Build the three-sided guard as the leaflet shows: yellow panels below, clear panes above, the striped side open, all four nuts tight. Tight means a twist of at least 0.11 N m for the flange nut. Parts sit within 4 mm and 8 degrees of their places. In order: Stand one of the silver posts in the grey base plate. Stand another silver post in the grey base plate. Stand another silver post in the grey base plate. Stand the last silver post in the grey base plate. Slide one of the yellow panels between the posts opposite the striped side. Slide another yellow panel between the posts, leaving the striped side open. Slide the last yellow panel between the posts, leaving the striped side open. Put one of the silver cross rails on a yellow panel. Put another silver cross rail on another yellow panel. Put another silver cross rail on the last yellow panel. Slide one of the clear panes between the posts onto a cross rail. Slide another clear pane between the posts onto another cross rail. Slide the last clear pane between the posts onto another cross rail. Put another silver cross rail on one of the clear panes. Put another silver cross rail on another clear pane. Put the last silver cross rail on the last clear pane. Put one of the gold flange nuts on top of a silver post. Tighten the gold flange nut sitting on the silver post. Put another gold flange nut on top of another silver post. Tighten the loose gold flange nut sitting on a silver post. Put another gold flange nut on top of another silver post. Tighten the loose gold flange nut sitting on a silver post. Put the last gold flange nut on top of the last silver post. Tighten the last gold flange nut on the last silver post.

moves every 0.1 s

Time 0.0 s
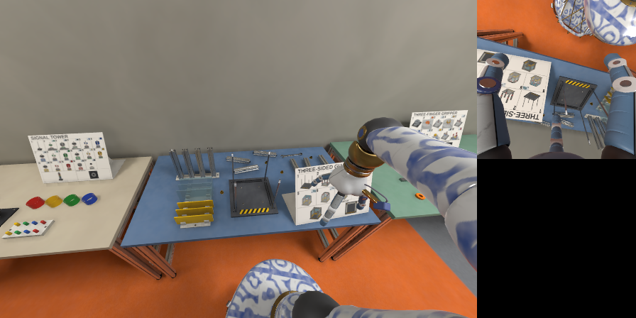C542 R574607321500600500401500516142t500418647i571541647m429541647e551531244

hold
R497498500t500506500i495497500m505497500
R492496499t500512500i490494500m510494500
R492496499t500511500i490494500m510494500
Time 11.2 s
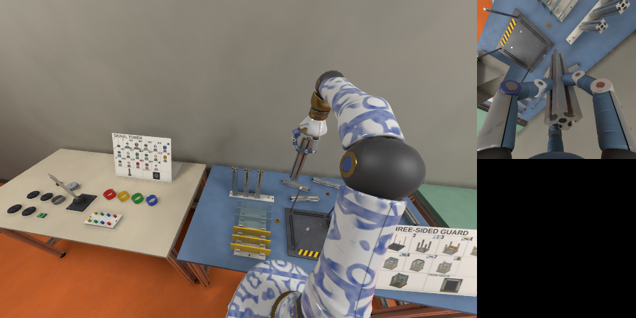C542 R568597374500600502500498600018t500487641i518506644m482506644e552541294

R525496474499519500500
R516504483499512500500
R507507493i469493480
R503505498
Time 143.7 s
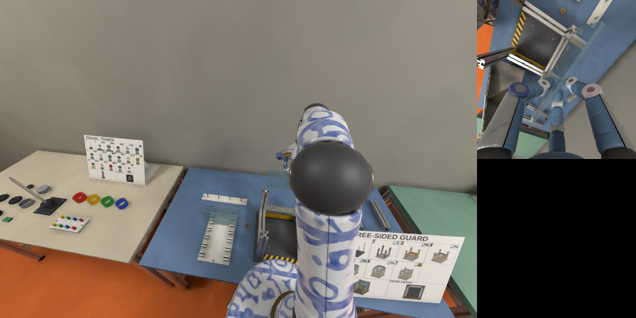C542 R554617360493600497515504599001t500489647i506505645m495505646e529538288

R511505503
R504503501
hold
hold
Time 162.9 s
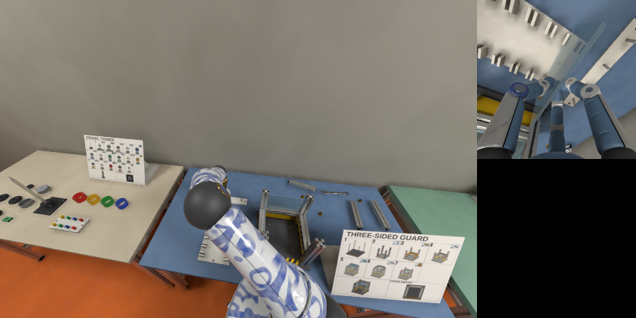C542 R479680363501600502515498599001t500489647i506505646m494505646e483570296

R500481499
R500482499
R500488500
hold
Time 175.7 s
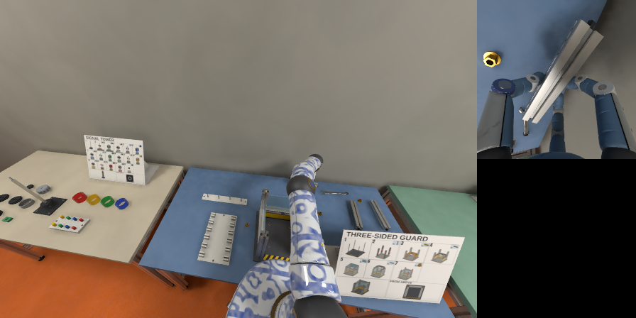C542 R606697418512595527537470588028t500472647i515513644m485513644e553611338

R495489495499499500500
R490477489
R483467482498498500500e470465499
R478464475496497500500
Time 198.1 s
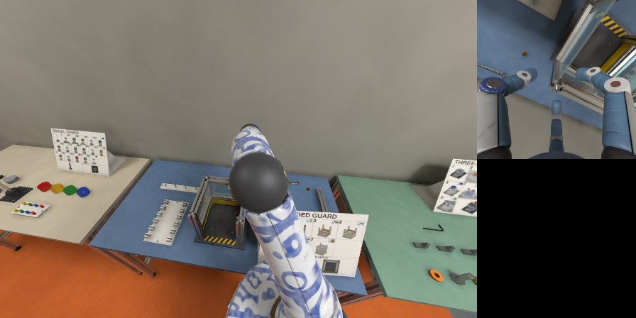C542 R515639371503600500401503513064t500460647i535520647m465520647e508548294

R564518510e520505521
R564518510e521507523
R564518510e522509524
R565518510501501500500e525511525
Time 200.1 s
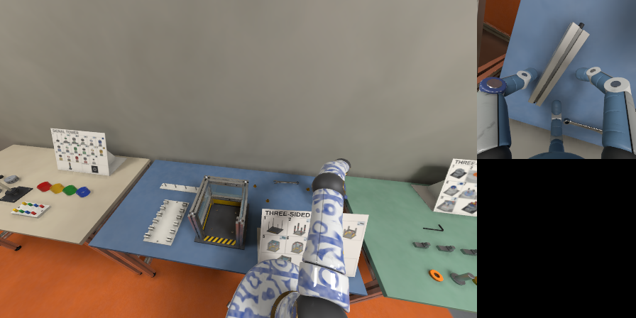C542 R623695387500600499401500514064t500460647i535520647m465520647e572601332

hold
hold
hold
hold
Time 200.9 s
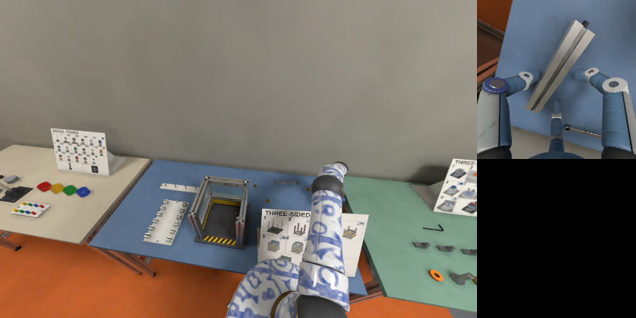C542 R623701387501600500401501514055t500465647i531518647m469518647e572604332

R500517500501500500500t500513500i489494500m510494500
R500514499t500513500i489494500m511494500
R500508500t500499500i490494500m510494500
Rt500503498i497497498m504497498
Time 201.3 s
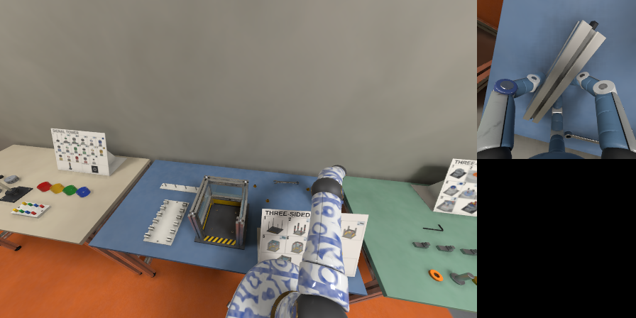C542 R623705387501600501401501514035t500472648i520514648m480513648e573607333

Rt500507496i493494495m507494495
Rt500513495i490493493m509493493
Ri491493495
Rt500513496i492492496m508493496
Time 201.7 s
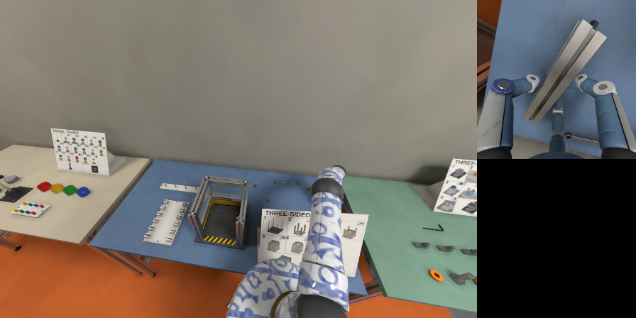C542 R623706387501600501401501514029t500473646i516513644m483513644e573607332

hold
R500499500
R500493500e498498502
R500487500
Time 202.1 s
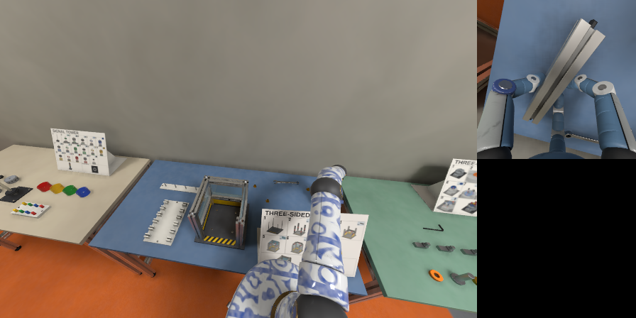C542 R623704387501600500401501514028t500473647i515513644m485513644e572607332

R499482500
R499481500
R500487500
hold
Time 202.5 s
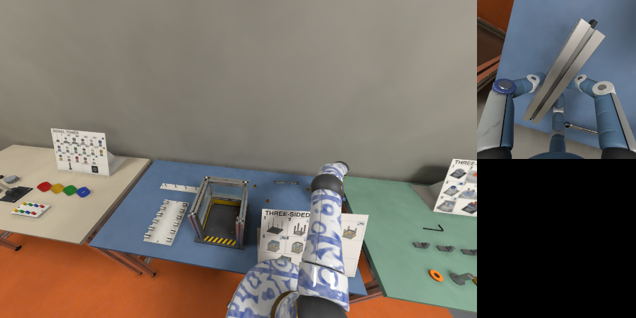C542 R623699387501600501401501514028t500473647i515513644m485513644e571603332

hold
hold
R496486500
R491472501
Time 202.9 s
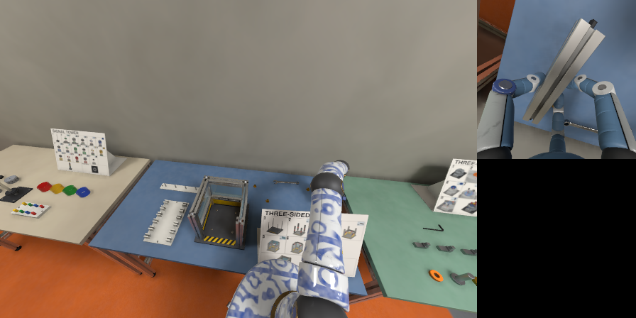C542 R622695387501600501401501514028t500473647i515513644m485513644e570601332

R479463502499500500500
R468460503
R460461504m505492497e466467500
R456465504499500500500
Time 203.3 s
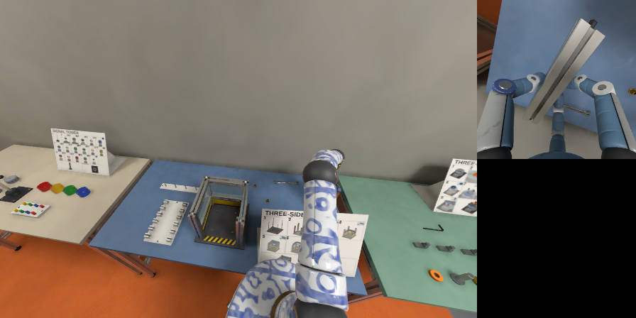C542 R608679388501600500401501514028t500473647i515513644m485513644e560587332

R453469504498500500500
R452471503
R451472502498500500500
R450473501
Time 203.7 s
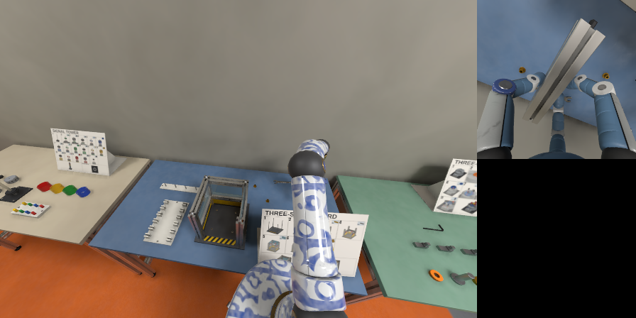C542 R588668390501600498401501514028t500473647i515513644m485513644e546575329

R450473498498500500500e465480489
R450474495
R450474491498500499500
R451475488i495492497m504491497
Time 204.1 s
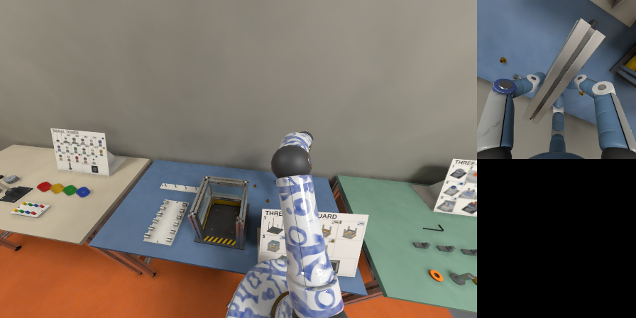C542 R567657387502600497401503514028t500473647i515513644m485513644e531566323

R451476485
R452476483498500500500e473480477
R453476480i494493496m506493496e474481475
R454477478498500500500e477481472
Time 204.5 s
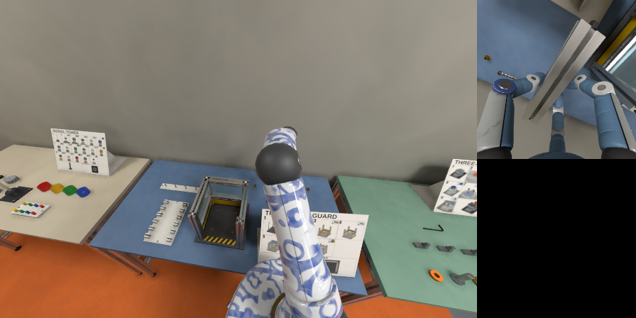C542 R547647379503600496401503515028t500473647i515513644m485513644e520557312

R455478476
R455479474498500500500
R455479473
R456480473498500499500
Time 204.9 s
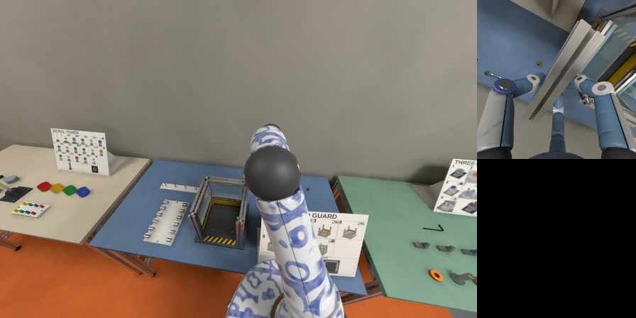C542 R528639369503600494401504515027t500473647i514513644m485513644e513548298

R456482472
R454485472e489489472
R454493472498501500500i496492497
R457503474
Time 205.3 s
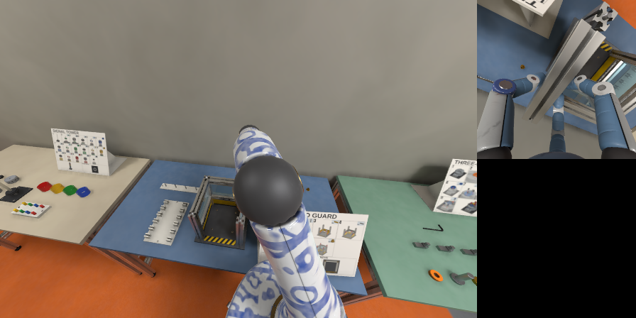C542 R509635357504600493401505515027t500473647i514513644m485513644e509543286

R471513483
R486517492
R496513497
R499505499
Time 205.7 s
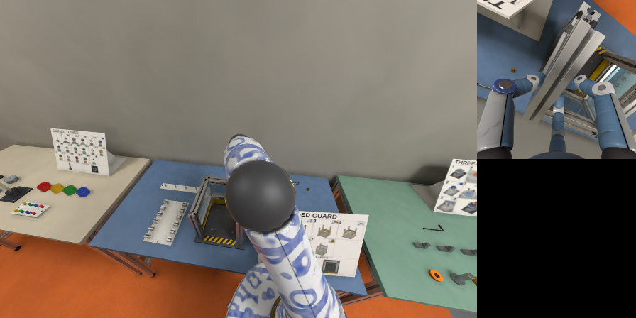C542 R503641353504600492401505515027t500473647i514513644m485513644e506544284

hold
hold
hold
R500501500500499500500
R501503500500498500500
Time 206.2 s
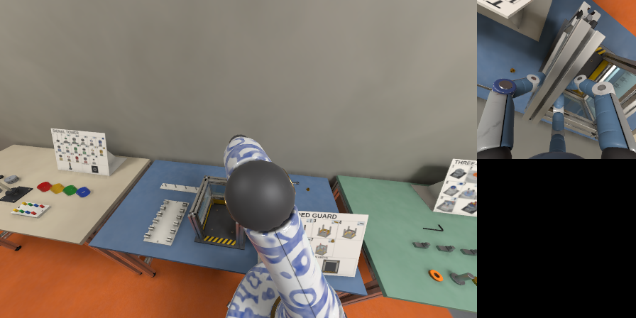C542 R503641353504600492401505514027t500473647i514513644m485513644e506544285

R501505501
R501505500
R500506500
R500506500
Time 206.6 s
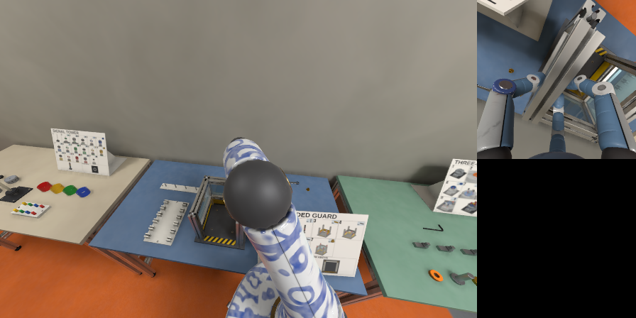C542 R503644354504600492401505514027t500473647i514513644m485513644e506544286

R501506501
R501505501
R500503501
R500502502
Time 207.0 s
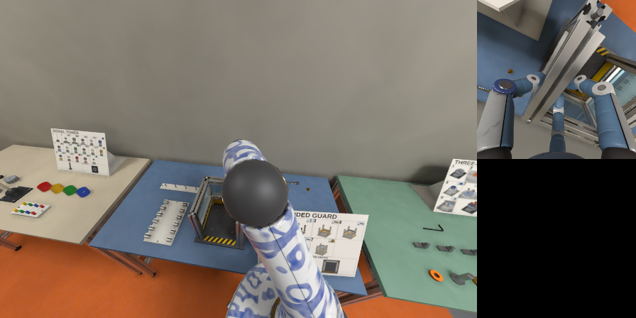C542 R503647354504600492401505514027t500473647i514513644m485513644e505545287

R500503501502500499500
R500505499504500499500
R500507498505500499500
R500508498505500499500e496500494
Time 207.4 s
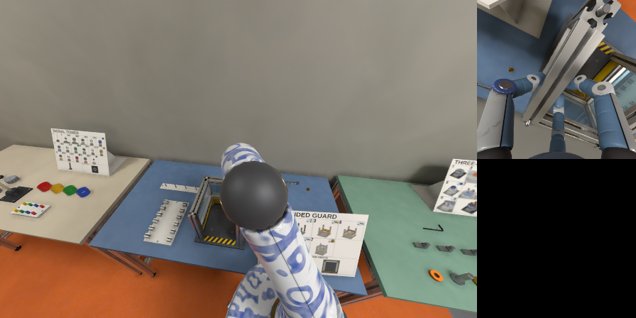C542 R503649354505600498401505514027t500473647i514513644m486513644e504545285

R500505499e496501496
R500501499
hold
hold
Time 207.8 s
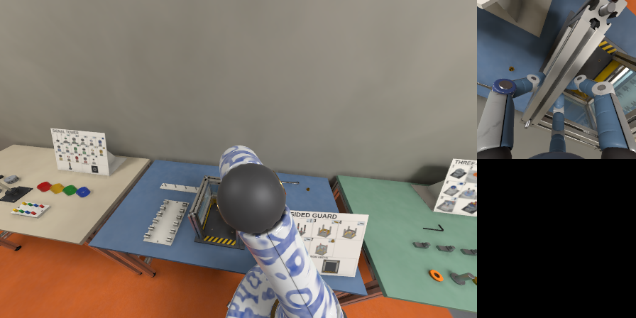C542 R503650354505600499401506514027t500473647i514513644m486513644e503545284

R500503500499500500500
R500506500
R500507500499500500500
R500505500
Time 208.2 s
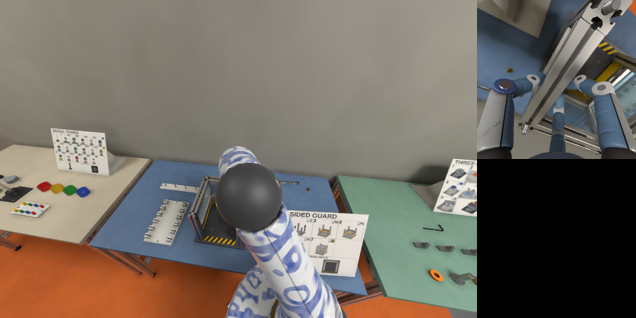C542 R503653354505600498401506514027t500473647i514513644m486513644e503546286

R500503500
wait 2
Rt500506498i498496499m502496499
Rt500501500i500500501m501500500
R500500500t500499500i501500500m499501500
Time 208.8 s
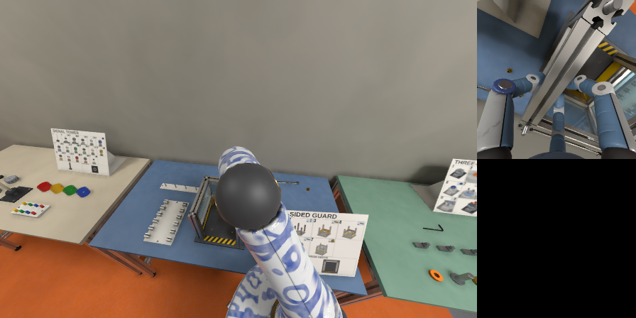C542 R503653354505600498401506514028t500472647i514513644m486513644e502546286

Rt500498500i502501500m498501500
Rt500498500i503501500m497501500
R500498500t500498500i503501500m497501500
R500488500t500492499i511504501m489504501
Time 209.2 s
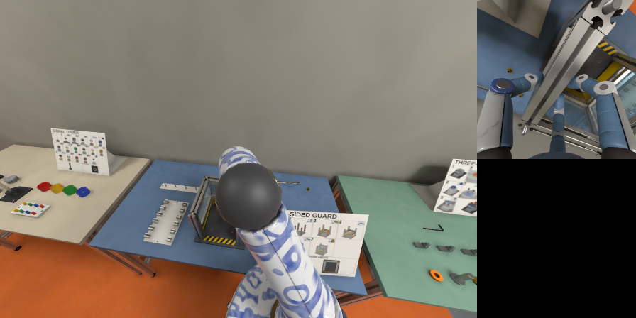C542 R503652354505600498401506514034t500469647i517514644m483515644e503546286

R503476502t500504499i503498502m495498503
R515470512i501497502
R529471525t500510500i499497501m500497502
R541483536500500501500t500504500i498498500m503497500e509507524
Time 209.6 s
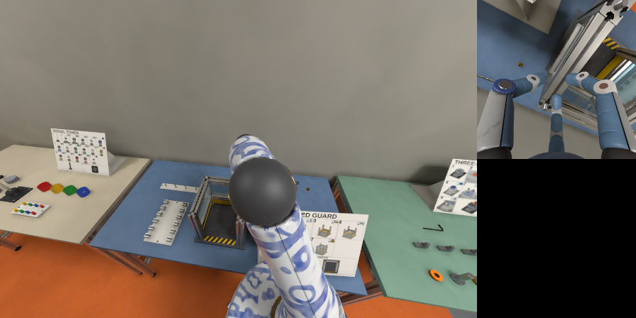C542 R511641361505600498401505514034t500475646i521513646m478513647e507544286

R547497541t500501500i499499500m501499500e508514534
R550507543501500501500t500504499i493496498m507496498e511519540
R549513542501500502500t500502500i500499500m501499500e515522542
R545525539t500503499i497498499m504498499
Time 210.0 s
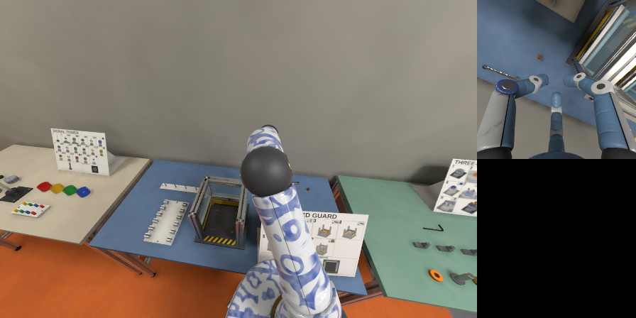C542 R532645378503600498401503514026t500478646i518510646m482510646e512552303

R540538534502499501500t500499501i503501501m498501501
R530550526502499501500
R522559518502500501500t500499501
R512564511502500501500e506533527
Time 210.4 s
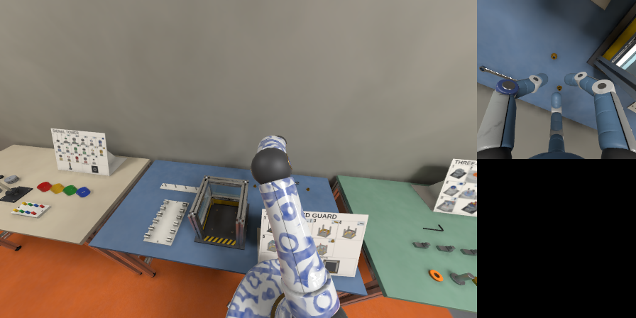C542 R544667388501600498401502513029t500477647i520511646m481511646e518565319

R506565505502500501500e502533522
R502565501e502533520
R500560500e502531517
R499548500e502525513
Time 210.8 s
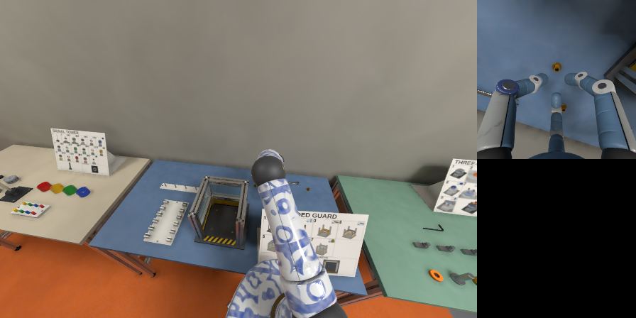C542 R545692389501600499401501513029t500477647i520511646m480511647e520580328

R499533499502500501500e502517508
R499517499
hold
hold
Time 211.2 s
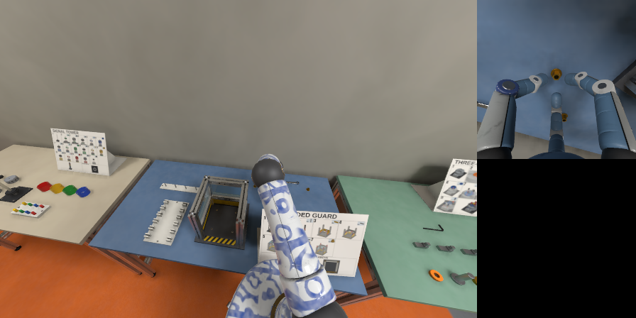C542 R545699389500600500401500513029t500477647i520511646m480511647e520584330

hold
R500508500500502500500
R501517500499504500500t500503500i498499500m502499500
R501520500t500506500i496498500m504498500
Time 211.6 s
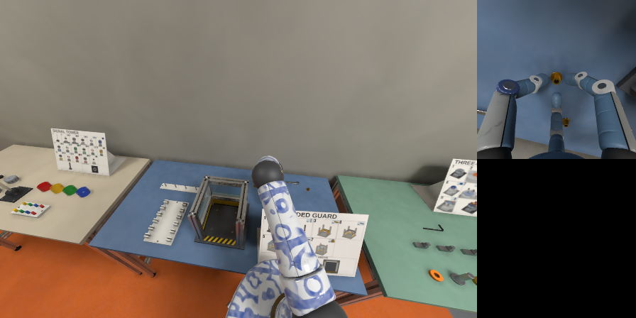C542 R545703389500600499401500516027t500478647i519511646m481511647e521587331

R500517500
R500510500t500506500i496498500m504497500
Rt500505500i496498500m504497500
Rt500505500i496498500m504497500
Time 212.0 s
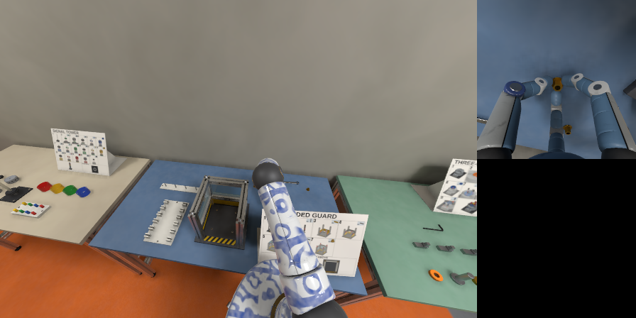C542 R545707390500600500401500516015t500486647i515508647m486508647e521590333

Rt500505500i496498500m504498500
R499501500500500500500t500504500i496498500m505498500
Rt500501500i498499500m504498500
Rt500504498i494496497m506497497
R499501499t500509495i488493493m511494493
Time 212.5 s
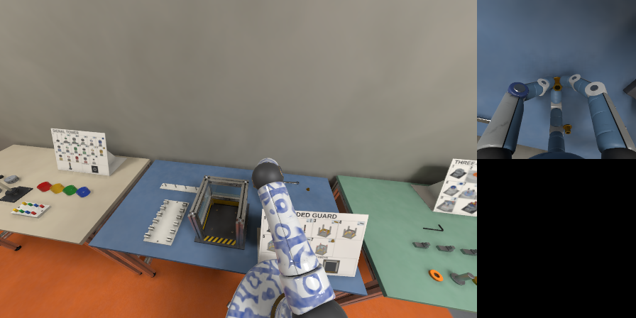C542 R545706390500600500401500516010t500488647i513507647m489506647e521590333

R499496499t500513492i483491489m516492489
R500489499m515492490
R500485500i484491490
R500485500t500511494
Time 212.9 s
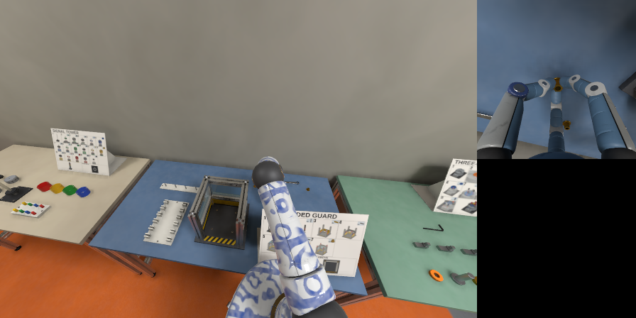C542 R545703389500600500401500516007t500490645i512507646m489506646e521587332

R500491500t500510495
hold
R500499500
hold
hold
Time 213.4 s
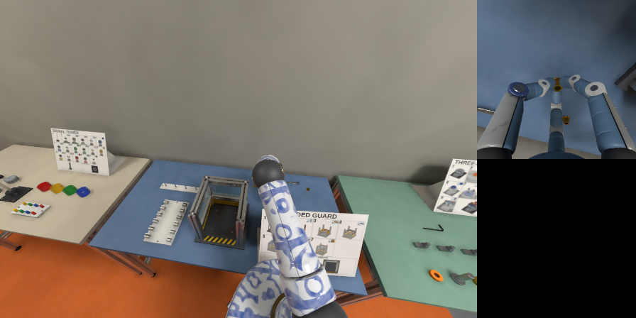C542 R545701389500600500401500516008t500490646i512507646m489506646e521586331

hold
R497487501500497500500
R492473503500492500500
R482464507500486500500e491482490
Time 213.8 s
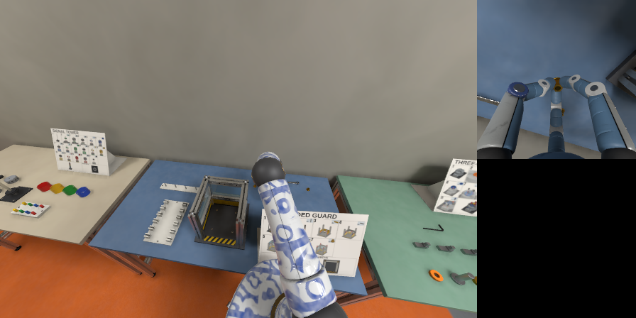C542 R542693390500600500400500508008t500490646i512507646m489506646e520582330

R472461512500481500500e488485490
R463463515500476501500e489489491
R459466517500473501500
R457469518500471501500
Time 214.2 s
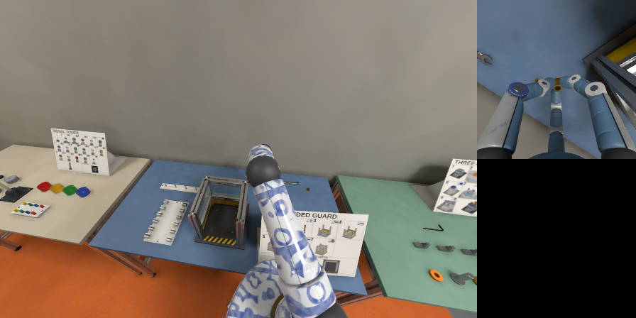C542 R527678397499600500404499473008t500490646i512507646m489506646e516577326

R456471518500470501500
R455473515500469501500
R455473512500469501500
R455472509500468501500
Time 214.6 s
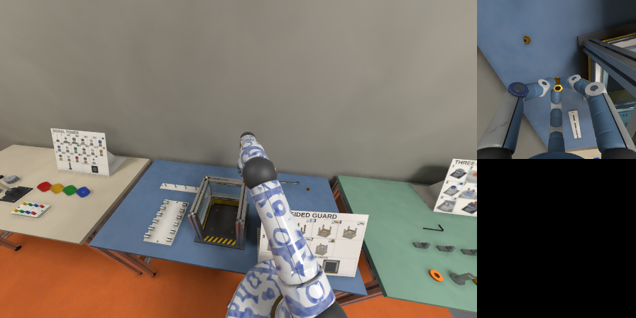C542 R507666403499600499426498433008t500490646i512507646m489506646e513579326

R455471505500468501500e490509501
R455471499499468501500e488509499
R455471494499468501500
R456470489499469501500
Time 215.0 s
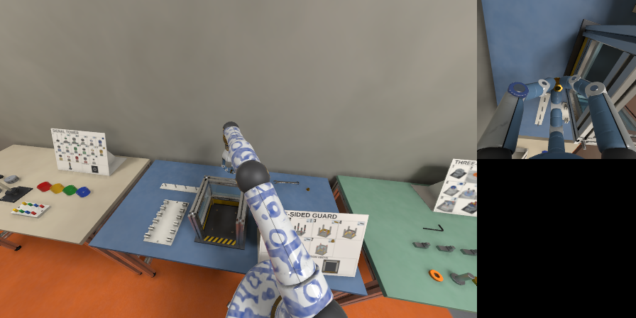C542 R488654402499600497465497406008t500490646i512507646m489506646e509582325

R457470483499470501500
R458470479499471501500
R459471476500473500500
R459474474500476500500
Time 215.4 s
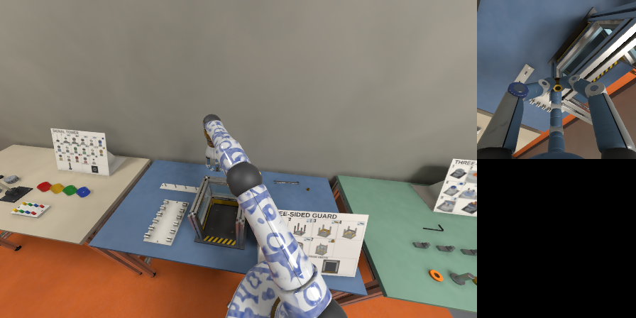C542 R470641393500600497506497400008t500490646i512507646m489506646e503580321

R460480474499479500500
R470495481499485500500
R483509489499492500500
R493510495499497501500t500510495i484490489m516493490
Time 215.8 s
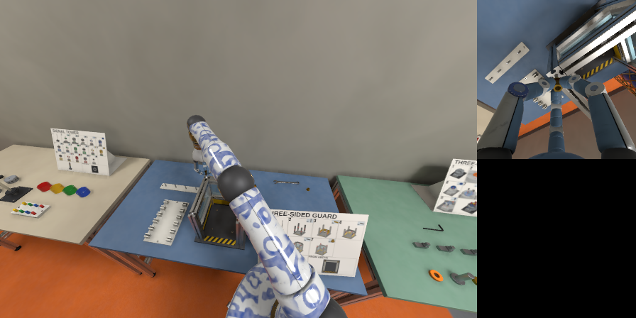C542 R459640386501600496525496403008t500490646i512507646m489506646e497579317

R498504498
hold
hold
hold
R501501500
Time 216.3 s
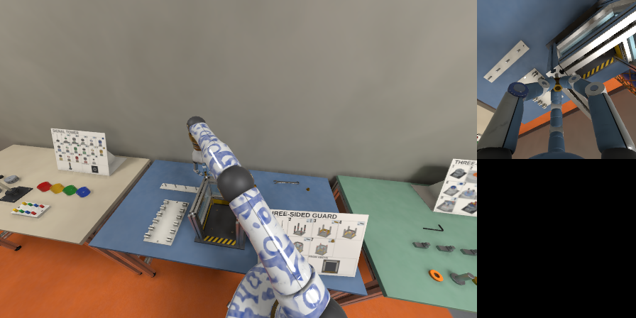C542 R459641386501600495525495403008t500490646i512507646m489506646e497579317

R501503499
R500505499
R500507499
R500507500
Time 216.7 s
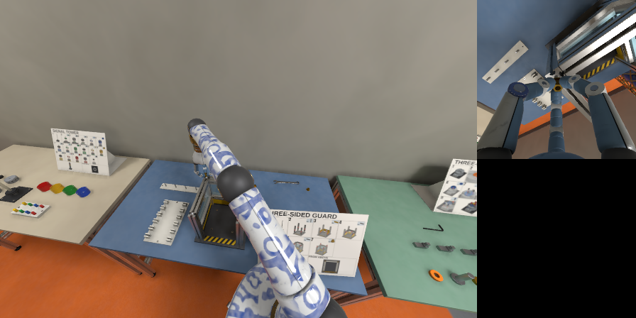C542 R459643386501600495525495403008t500490646i512507646m489506646e497579317

R500505500
R500503500
R500502500
hold
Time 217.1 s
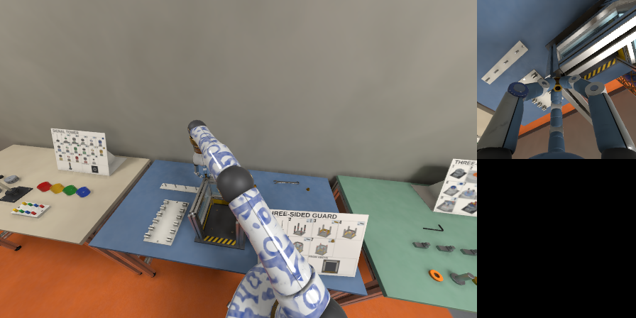C542 R459645386501600495525495403008t500490646i512507646m489506646e497579317

hold
hold
R500501500500499499500
R500503500499499498500
R500504500498500498500
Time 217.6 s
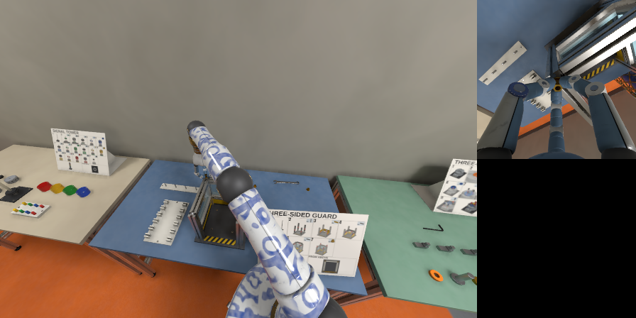C542 R459645386502600494526494404008t500490646i512507646m489506646e496580317

R500504501
R500502500503500500500
R501501500506504502500
R501501500505524501500e496482485
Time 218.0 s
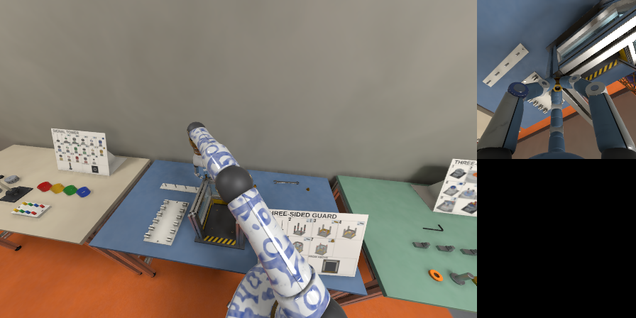C542 R459646386501600499519498402008t500490646i512507646m489506646e496578316

R501501500502545500500
R501501501501556499500
R501501501501558499500
R502501500501559499500
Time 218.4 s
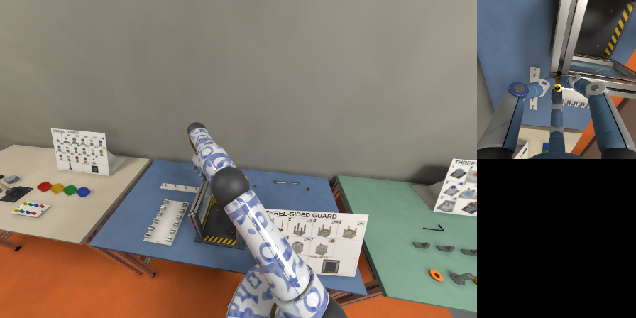C542 R459646386501600500443500418008t500489646i512506646m489507646e494576313

R502501500500559500500
R502501500500559500500i482491489e492504496
R501501500500559499500
R501501499500558499500t500511494i484491491m515491491
